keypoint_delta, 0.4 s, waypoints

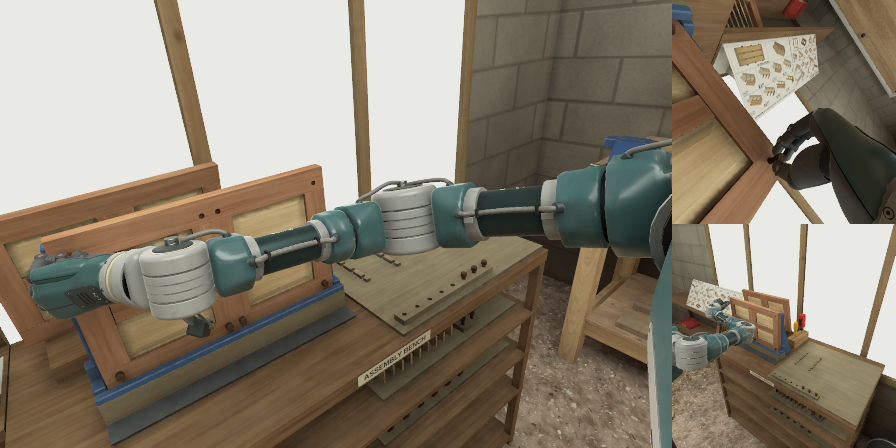R -383 250 458, -60 -10 79, -77 31 -55, 5, tips 14 37 124, 24 56 126, 6 57 125, -10 43 56, -22 41 51. Base. Camera 567, -3 43 90, 100 8 0

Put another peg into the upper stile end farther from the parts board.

R497500503496501498503498503t502514495i498490496m499494497r500500500l501499501 B500500500
